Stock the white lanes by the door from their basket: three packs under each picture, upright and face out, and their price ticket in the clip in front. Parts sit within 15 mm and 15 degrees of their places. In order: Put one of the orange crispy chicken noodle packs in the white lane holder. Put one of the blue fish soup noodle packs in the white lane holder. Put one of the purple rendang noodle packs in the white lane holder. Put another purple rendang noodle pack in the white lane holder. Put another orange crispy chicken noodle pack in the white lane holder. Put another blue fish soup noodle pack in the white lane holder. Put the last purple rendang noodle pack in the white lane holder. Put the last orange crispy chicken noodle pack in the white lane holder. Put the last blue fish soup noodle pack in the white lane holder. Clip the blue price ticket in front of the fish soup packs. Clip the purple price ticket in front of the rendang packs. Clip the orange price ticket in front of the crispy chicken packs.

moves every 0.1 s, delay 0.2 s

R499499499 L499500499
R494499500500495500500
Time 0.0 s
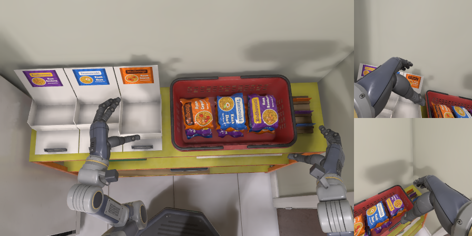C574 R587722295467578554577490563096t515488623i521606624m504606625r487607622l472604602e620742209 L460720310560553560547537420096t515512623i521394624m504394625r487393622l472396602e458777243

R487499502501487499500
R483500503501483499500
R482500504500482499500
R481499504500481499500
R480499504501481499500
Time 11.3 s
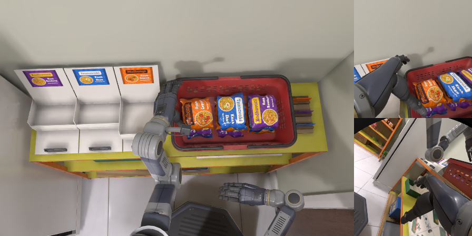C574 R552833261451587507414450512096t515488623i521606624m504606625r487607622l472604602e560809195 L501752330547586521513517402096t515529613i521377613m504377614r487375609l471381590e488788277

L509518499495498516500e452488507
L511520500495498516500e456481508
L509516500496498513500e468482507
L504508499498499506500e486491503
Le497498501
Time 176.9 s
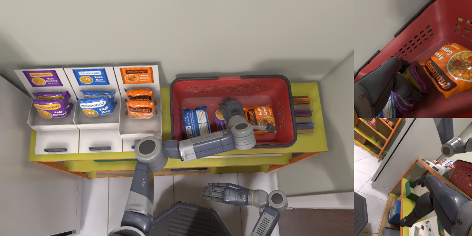C574 R537834260451587507414450512096t516482620i521611621m504612623r488612619l472610598e548809193 L549798335499600502507502400068t516503625i521424625m504418625r487419622l472420609e475763292

L500487499t499499500l500502500e502490503
hold
Lt499498500i500501500
Lr500503500
hold
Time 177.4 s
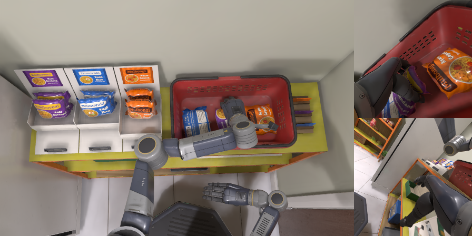C574 R537834260451587507414450512096t516482620i521611621m504612623r488612619l472610598e548809193 L549793335499600502507502400072t516507624i520423626m504418625r487423622l472423609e475759293

Lr500504500
L499499499l500502500
hold
hold
L499499499
hold
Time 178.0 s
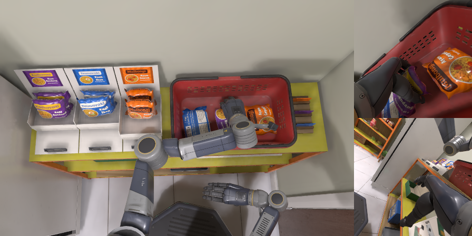C574 R537834260451587507414450512096t516482620i521611621m504612623r488612619l472610598e548809193 L549793335499600502507502400072t516508624i520423626m504419625r487425622l472424609e475759293

hold
hold
hold
hold
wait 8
L499480499
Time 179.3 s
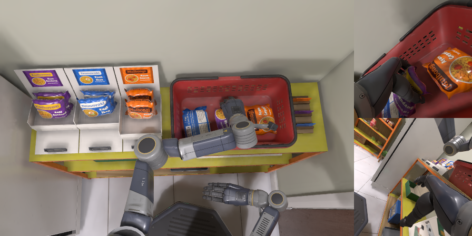C574 R537834260451587507414450512096t516482620i521611621m504612623r488612619l472610598e548809193 L549793335499600502507502400072t516508624i520423626m504419625r487425622l472424609e475760293

L499461499
L500453499
L499455499
L494456500e501473505
L485458500501498500500
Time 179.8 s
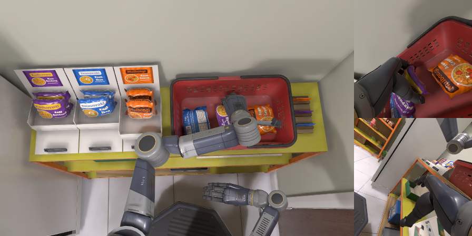C574 R537834260451587507414450512096t516482620i521611621m504612623r488612619l472610598e548809193 L549780335499600502507503400072t516508624i520423626m504419625r487425622l472425609e477753295

L469465500504495497500
L456473500507493494500
L448481501507491493500
L446486501507491493500e454508499
L446487501507492493500
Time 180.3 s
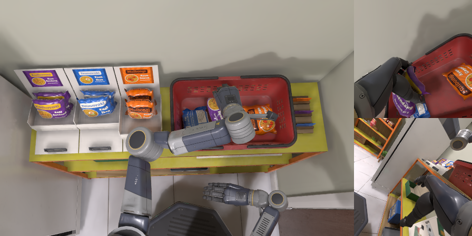C574 R537834260450587507414450512096t516482620i521611621m504612623r488612619l472610598e548809193 L537760335504600508513508401072t516508624i520423626m504419625r487425622l472425609e468746297

L446487500507492493500
L446489500507491494500
L446490501507491494500e457510486
L446490501507491493500
L446491500508491493500
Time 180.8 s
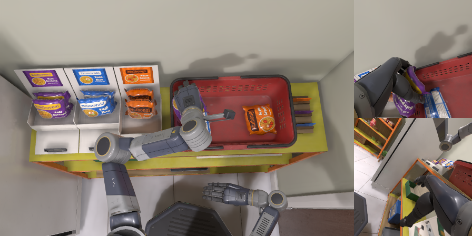C574 R537834260451587507414450512096t516482620i521611621m504612623r488612619l472610598e548809193 L507753336514596524531518407072t516508624i520423626m504419625r487425622l472425609e444752294

L446492500509490492500
L446493500509489492500e466520472
L446495500509489492500e467521468
L446496500510489491500e472524465
L446496500510488491500e478528464
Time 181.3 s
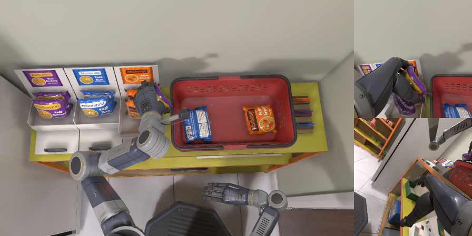C574 R537834260451587507414450512096t516482620i521611621m504612623r488612619l472610598e548809193 L478748338522588542551526418072t516508624i520423626m504419625r487425622l472425609e423762281

L446497500510488491500e484527463
L447498499510489491500e488527462
L447499498510489491500e494527463
L448500498510488491500e499527466
L449502497510488491500e504526469
